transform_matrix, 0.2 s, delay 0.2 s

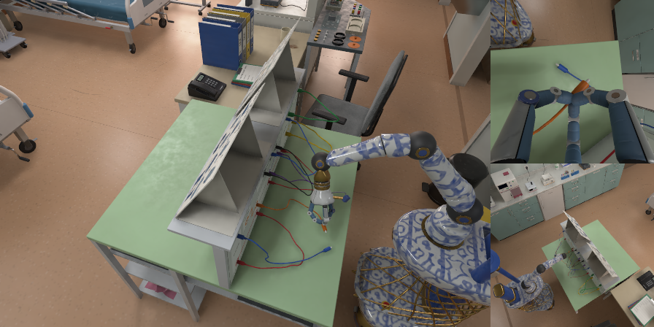R 524 185 124, -29 49 -82, 62 75 22, 0, tips 0 -8 134, 6 4 130, -7 7 134. Base. Camera 578 868 1185, 25 -61 -75, -93 -37 0
matrix: -0.727 0.623 -0.289 0.524 0.449 0.750 0.486 0.185 0.519 0.223 -0.825 0.124; gripper: 0.000; thumb: 0.000 -0.008 0.134; index: 0.006 0.004 0.130; middle: -0.007 0.007 0.134
base: 0.000 0.000 0.000

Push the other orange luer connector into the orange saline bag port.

matrix: -0.483 0.866 -0.128 0.552 0.679 0.463 0.569 0.209 0.553 0.188 -0.812 0.136; gripper: 0.003; thumb: 0.000 0.007 0.122; index: -0.007 -0.003 0.119; middle: 0.012 -0.007 0.115
